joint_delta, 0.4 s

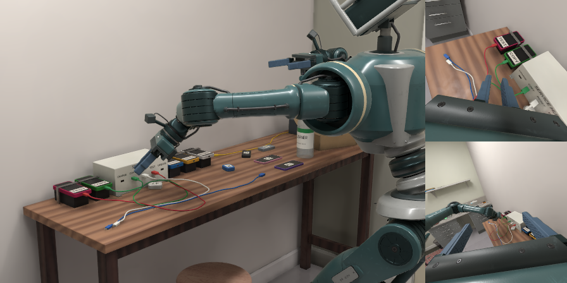R joints 34 26 -5 132 -97 68 -6, 410 -72 372, 38 92 -7, 92 -38 -5, 110. L joints 89 55 -105 98 -138 82 104, 561 401 105, 44 55 -71, 77 -63 0, 22. Torso joints 274. Base. Camera -687 1433 599, 66 -71 -25, -73 -68 0

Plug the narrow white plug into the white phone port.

L479497514452528584589500 B500500500
